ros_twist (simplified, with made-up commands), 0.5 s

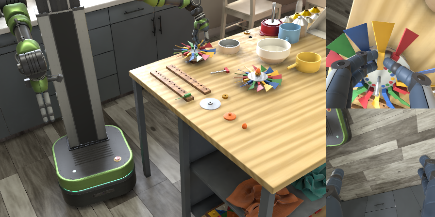R 659 -171 1046, 0 0 -100, 100 0 0, 126, tips 0 -75 146, 12 74 147, -12 74 147. L 84 728 879, -4 -8 -100, 83 55 -8, 8, tips 0 13 145, 12 -12 146, -12 -12 146. Base. Camera 1911 -129 1810, -78 26 -56, 35 93 -6

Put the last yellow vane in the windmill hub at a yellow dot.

right_twist: {linear: {x: 0.000, y: 0.000, z: 0.000}, angular: {x: 0.00, y: 0.00, z: 0.00}}
right_gripper: {position: 0.126}
right_thumb: {thumb_x: 0.000, thumb_y: 0.000, thumb_z: 0.000}
right_index: {index_x: 0.000, index_y: 0.000, index_z: 0.000}
right_middle: {middle_x: 0.000, middle_y: 0.000, middle_z: 0.000}
left_twist: {linear: {x: 0.001, y: 0.001, z: 0.010}, angular: {x: 0.00, y: 0.00, z: 0.00}}
left_gripper: {position: 0.017}
left_thumb: {thumb_x: 0.000, thumb_y: 0.017, thumb_z: 0.004}
left_index: {index_x: 0.000, index_y: -0.016, index_z: 0.003}
left_middle: {middle_x: 0.000, middle_y: -0.016, middle_z: 0.004}
cmd_vel: {linear: {x: 0.000, y: 0.000}, angular: {z: 0.000}}
